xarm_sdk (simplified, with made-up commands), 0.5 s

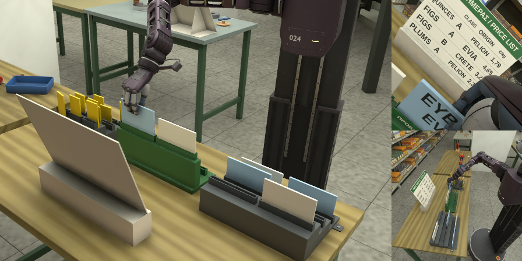R 494 -380 182, 4 -3 -100, 98 -22 5, 5, tips 12 30 105, 18 47 106, 3 47 106, -9 34 55, -18 33 50. Base. Camera 1503 249 731, -81 -36 -46, -42 91 4
arm.set_servo_cartesian([494.0, -379.6, 182.2, 177.3, 1.0, 77.5])
arm.set_gripper_position(49)
arm.move_thumb(12.2, 30.1, 104.7)
arm.move_index(17.9, 47.4, 105.7)
arm.move_middle(3.3, 47.4, 105.8)
arm.move_ring(-8.6, 33.9, 55.4)
arm.move_little(-18.1, 33.0, 50.0)
base.move(0.0, 0.0, 0.0)

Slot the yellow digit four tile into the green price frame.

arm.set_servo_cartesian([426.2, -367.9, 231.4, 177.3, 1.1, 77.5])
arm.set_gripper_position(189)
arm.move_thumb(12.2, 23.1, 104.7)
arm.move_index(20.0, 54.2, 105.6)
arm.move_middle(4.9, 54.3, 105.8)
arm.move_ring(-8.6, 34.0, 55.7)
arm.move_little(-17.8, 33.0, 50.1)
